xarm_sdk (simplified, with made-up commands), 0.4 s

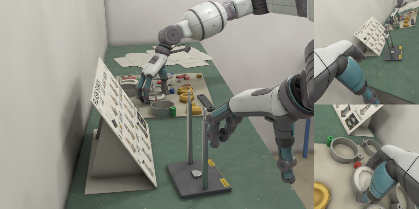R 699 -453 35, 1 -1 -100, 75 66 1, 83, tips 22 6 154, 30 110 155, 5 108 155. L 552 501 262, 3 -23 -97, -66 73 -19, 119, tips 22 14 152, 30 -130 154, 6 -130 154. Base. Camera 734 1163 620, -3 -93 -36, -100 4 -4
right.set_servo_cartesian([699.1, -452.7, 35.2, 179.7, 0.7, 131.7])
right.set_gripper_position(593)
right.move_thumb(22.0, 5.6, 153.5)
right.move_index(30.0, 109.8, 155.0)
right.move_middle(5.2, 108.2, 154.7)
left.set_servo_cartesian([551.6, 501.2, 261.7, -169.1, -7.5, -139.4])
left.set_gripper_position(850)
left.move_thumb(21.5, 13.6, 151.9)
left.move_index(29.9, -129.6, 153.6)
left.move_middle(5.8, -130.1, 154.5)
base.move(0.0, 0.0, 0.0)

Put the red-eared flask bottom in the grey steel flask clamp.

right.set_servo_cartesian([698.8, -452.9, 69.5, 179.7, 0.8, 131.6])
right.set_gripper_position(488)
right.move_thumb(23.7, 41.3, 150.3)
right.move_index(29.0, 87.2, 153.8)
right.move_middle(6.2, 93.6, 152.9)
left.set_servo_cartesian([551.2, 501.4, 261.8, -169.0, -7.5, -139.4])
base.move(-0.1, -0.1, 0.0)
